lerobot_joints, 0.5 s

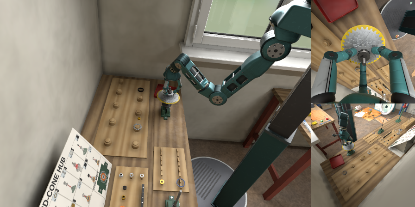R joints -21 17 111 -27 -98 -144, 474 107 187, -2 2 -100, -91 42 3, 44, tips 0 -27 151, 28 16 153, -27 16 153. Torso joints 728. Base. Camera -43 929 914, 45 -61 -66, -74 -66 11
{"j1.pos": -21.4, "j2.pos": 17.0, "j3.pos": 111.1, "j4.pos": -26.6, "j5.pos": -98.3, "j6.pos": -144.4, "grip.pos": 30, "thumb_x.pos": 0.0, "thumb_y.pos": -27.0, "thumb_z.pos": 151.4, "index_x.pos": 28.4, "index_y.pos": 16.4, "index_z.pos": 152.8, "middle_x.pos": -27.4, "middle_y.pos": 15.8, "middle_z.pos": 152.8, "t1.pos": 727.8, "forward.pos": 0.0, "left.pos": 0.0, "turn_left.pos": 0.0}

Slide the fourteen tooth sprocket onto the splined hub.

{"j1.pos": -21.4, "j2.pos": 16.9, "j3.pos": 110.8, "j4.pos": -26.5, "j5.pos": -98.0, "j6.pos": -144.3, "grip.pos": 57, "thumb_x.pos": 0.0, "thumb_y.pos": -63.1, "thumb_z.pos": 157.5, "index_x.pos": 53.4, "index_y.pos": 31.4, "index_z.pos": 156.8, "middle_x.pos": -53.4, "middle_y.pos": 30.8, "middle_z.pos": 157.0, "t1.pos": 727.8, "forward.pos": 0.0, "left.pos": 0.0, "turn_left.pos": 0.0}
